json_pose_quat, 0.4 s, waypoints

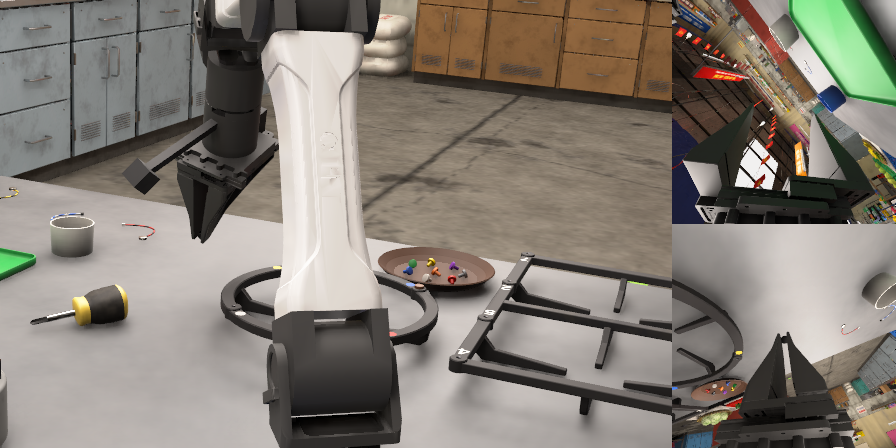R 386 23 868, 31 24 -92, -5 97 23, 8. L 278 307 897, 96 -20 -18, 5 77 -63, 75. Camera -527 -570 1199, 87 41 -28, 45 -89 7
{"right": {"position": [0.386, 0.023, 0.868], "rotation": [0.159, -0.006, 0.980, 0.119], "gripper": 0.008}, "left": {"position": [0.278, 0.307, 0.897], "rotation": [0.576, -0.187, 0.745, -0.281], "gripper": 0.075}}

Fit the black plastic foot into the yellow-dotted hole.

{"right": {"position": [0.403, 0.003, 0.884], "rotation": [0.066, 0.180, 0.967, 0.167], "gripper": 0.000}}
